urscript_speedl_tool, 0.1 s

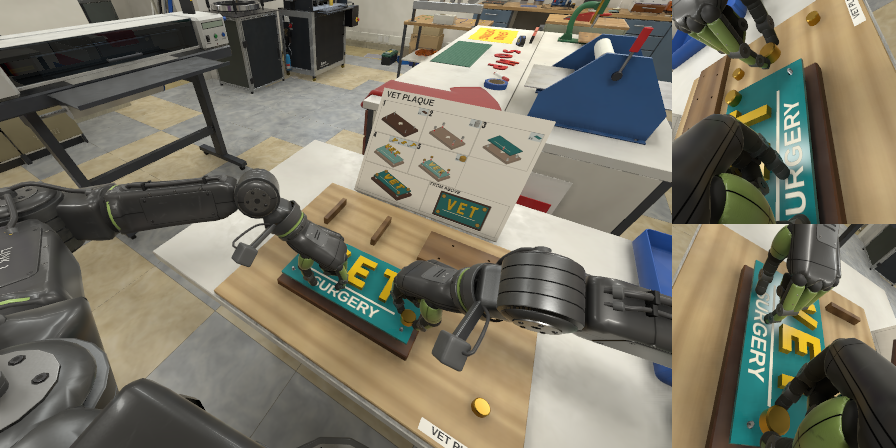R 121 426 220, 0 100 1, -60 -1 80, 10, tips 15 29 124, 15 63 125, 6 45 62, -10 43 56, -22 42 50. L -21 459 304, 1 100 1, -97 1 22, 20, tips 15 -23 124, 15 -72 126, 6 -43 74, -10 -40 66, -21 -39 59. Base. Camera 530, 0 70 72, 100 0 0

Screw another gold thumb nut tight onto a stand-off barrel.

speedl(in_tool([0.006, 0.002, 0.010, 0.00, 0.00, 0.00]), a=5) # right
rq_move(255) # right
set_thumb([0.000, 0.000, 0.000]) # right
set_index([0.000, 0.000, 0.000]) # right
set_middle([0.000, 0.000, 0.000]) # right
set_ring([0.000, 0.000, 0.000]) # right
set_little([0.000, 0.000, 0.000]) # right
speedl(in_tool([0.000, 0.000, 0.000, 0.00, 0.00, 0.00]), a=5) # left
rq_move(242) # left
set_thumb([0.000, 0.000, 0.000]) # left
set_index([0.000, 0.000, 0.000]) # left
set_middle([0.000, 0.000, 0.000]) # left
set_ring([0.000, 0.000, 0.000]) # left
set_little([0.000, 0.000, 0.000]) # left
set_base([0.000, 0.000, 0.00])
